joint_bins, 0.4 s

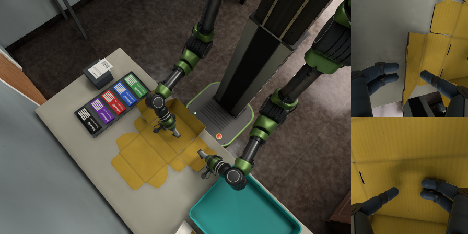R joints -9 7 80 51 -80 92, 504 -44 807, 4 19 -98, 1 -98 -19, 40, tips 0 -29 129, 12 30 130, -12 27 130. L joints 14 6 82 57 -101 80, 487 190 830, 0 -31 -95, -1 -95 31, 39, tips 0 29 129, 12 -27 130, -12 -28 131. Torso joints 695. Base. Camera 712 186 1943, -24 -23 -94, -72 69 2

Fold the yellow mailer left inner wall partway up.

128 128 128 128 128 128 96 128 128 128 128 126 128 128 129 128 129 130 119 134 130 123 80 128 128 128 128 128 128 128 128 128 128 128 128 128
